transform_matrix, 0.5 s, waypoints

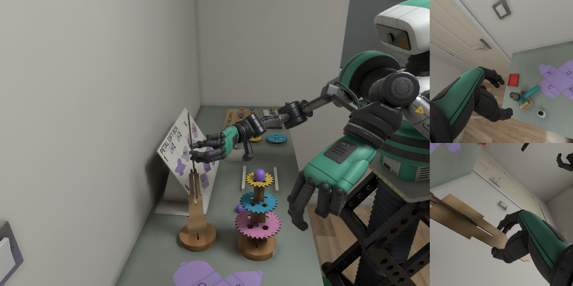R 635 -29 330, 100 -5 -3, 5 100 0, 40, tips 15 18 124, 24 73 125, 6 73 125, -10 43 56, -22 42 51. L 459 379 407, 0 -2 -100, -93 -36 0, 59, tips 15 -10 124, 24 -84 126, 6 -84 126, -10 -40 66, -21 -39 60. Base. Camera 676 780 751, -11 -89 -44, -99 14 -3
right matrix: -0.029 0.050 0.998 0.635 -0.002 0.999 -0.050 -0.029 -1.000 -0.004 -0.028 0.330; gripper: 0.040; thumb: 0.015 0.018 0.124; index: 0.024 0.073 0.125; middle: 0.006 0.073 0.125; ring: -0.010 0.043 0.056; little: -0.022 0.042 0.051
left matrix: 0.358 -0.934 0.004 0.459 -0.933 -0.359 -0.016 0.379 0.016 0.002 -1.000 0.407; gripper: 0.059; thumb: 0.015 -0.010 0.124; index: 0.024 -0.084 0.126; middle: 0.006 -0.084 0.126; ring: -0.010 -0.040 0.066; little: -0.021 -0.039 0.060
base: 0.000 0.000 0.000

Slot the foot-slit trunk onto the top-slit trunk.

right matrix: -0.028 0.051 0.998 0.636 -0.003 0.999 -0.051 -0.029 -1.000 -0.004 -0.028 0.294; gripper: 0.025; thumb: 0.016 0.029 0.123; index: 0.023 0.067 0.124; middle: 0.006 0.068 0.124; little: -0.021 0.041 0.052
left matrix: 0.359 -0.934 0.004 0.459 -0.933 -0.359 -0.016 0.379 0.016 0.002 -1.000 0.407; gripper: 0.058; little: -0.021 -0.039 0.059
